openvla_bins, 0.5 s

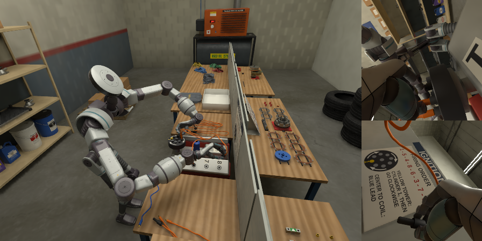R 294 241 1351, 91 42 1, 41 -89 19, 13, tips 20 38 154, 36 70 156, 10 72 155. L 4 118 1703, -21 65 -73, 97 22 -9, 4, tips 18 -47 152, 37 -70 155, 8 -73 157. Base. Camera 1148, -4 -85 -52

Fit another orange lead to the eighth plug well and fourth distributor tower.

133 183 174 128 128 128 0 128 128 128 128 128 128 128 128 128 128 128 128 128 128 128 0 128 128 128 128 128 128 128 128 128 128 128 128
